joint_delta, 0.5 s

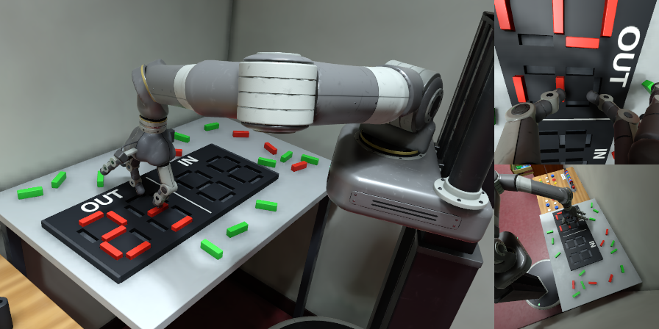R joints -65 79 -76 112 63 82 -48, 568 90 857, 6 -2 -100, 94 -34 6, 37, tips 0 -32 176, 30 124 157, 0 28 178, -30 125 157. Torso joints 795. Camera 154 883 1439, 20 -86 -48, -95 -28 11

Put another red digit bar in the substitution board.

R510465482600501489420499t500501499i500500500m500500500
